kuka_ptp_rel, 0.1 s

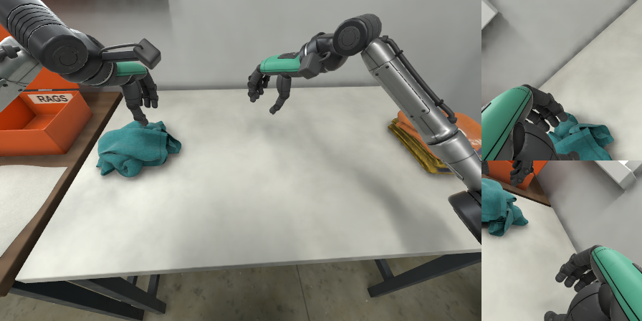R joints 67 37 -38 99 68 -71 -5, 603 -95 153, 14 15 -98, 66 72 21, 41, tips 15 19 125, 21 75 125, 4 76 125, -13 76 121, -28 78 109. L joints 68 46 -42 116 45 -89 42, 568 168 160, 10 0 -99, -99 10 -10, 42, tips 15 -18 125, 21 -75 126, 4 -75 125, -12 -76 122, -28 -78 109. Torso joints 180. Base. Head -4 36. Camera 175 -6 422, 67 -6 -74, -7 -100 1

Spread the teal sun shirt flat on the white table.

R: PTP_REL {A1 0.30, A2 -1.77, A3 -0.69, A4 -1.79, A5 0.98, A6 0.20, A7 -2.55}
R: GRIP(41.5)
L: PTP_REL {A1 0.23, A2 0.20, A3 0.42, A4 -1.89, A5 1.57, A6 0.71, A7 -2.39}
